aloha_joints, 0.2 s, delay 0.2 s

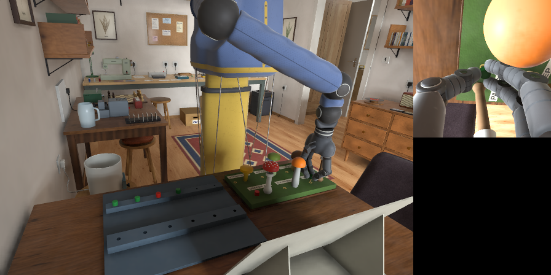R joints 81 21 -112 94 -62 -2 -25, 678 -10 819, -12 9 -99, -99 -12 11, 3, tips 0 -13 177, 15 13 178, -15 13 179. Torso joints 853. Base. Camera 1310 -721 1293, -86 35 -36, 37 93 3
[1.413, 0.369, -1.962, 1.642, -1.088, -0.041, -0.432, 0.02, 0.000, -0.013, 0.177, 0.015, 0.013, 0.178, -0.015, 0.013, 0.179, 0.853, 0.000, 0.000, 0.000]

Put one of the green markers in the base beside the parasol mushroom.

[1.405, 0.364, -1.964, 1.632, -1.083, -0.045, -0.437, 0.00, 0.000, -0.005, 0.174, 0.015, 0.008, 0.176, -0.015, 0.006, 0.176, 0.853, 0.000, 0.000, 0.000]
